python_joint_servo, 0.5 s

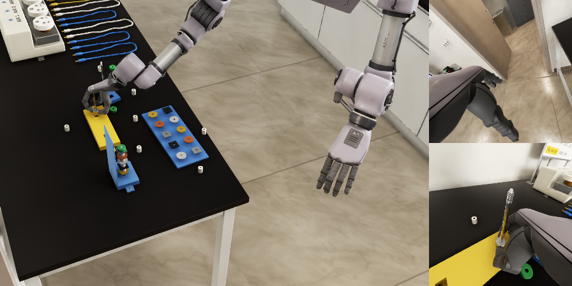R joints 2 23 61 -15 -40 107, 455 -561 29, 42 11 -90, 10 -99 -7, 7, tips 15 30 108, 22 59 109, 5 45 63, -12 43 56, -28 41 51. L joints 13 7 122 7 -98 4, 494 296 315, 0 0 -100, -100 0 0, 96, tips 15 12 123, 26 -105 124, 5 -106 125, -16 -106 122, -40 -102 103. Torso joints 613. Base. Camera 1436 496 1285, -62 -36 -70, -55 83 5
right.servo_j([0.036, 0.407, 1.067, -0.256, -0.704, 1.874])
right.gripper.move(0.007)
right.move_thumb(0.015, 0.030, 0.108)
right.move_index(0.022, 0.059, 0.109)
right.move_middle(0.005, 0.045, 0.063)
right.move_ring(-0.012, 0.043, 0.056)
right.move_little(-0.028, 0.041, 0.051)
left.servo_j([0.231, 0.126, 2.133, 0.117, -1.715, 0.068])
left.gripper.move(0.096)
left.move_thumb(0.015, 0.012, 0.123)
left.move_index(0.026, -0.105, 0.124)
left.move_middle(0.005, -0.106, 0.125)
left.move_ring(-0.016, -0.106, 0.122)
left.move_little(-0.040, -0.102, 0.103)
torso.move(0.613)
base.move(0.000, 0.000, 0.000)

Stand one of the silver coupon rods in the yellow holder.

right.servo_j([0.032, 0.410, 1.049, -0.233, -0.659, 1.887])
right.gripper.move(0.000)
right.move_thumb(0.017, 0.036, 0.106)
right.move_index(0.022, 0.053, 0.107)
right.move_middle(0.005, 0.045, 0.064)
right.move_little(-0.027, 0.040, 0.052)
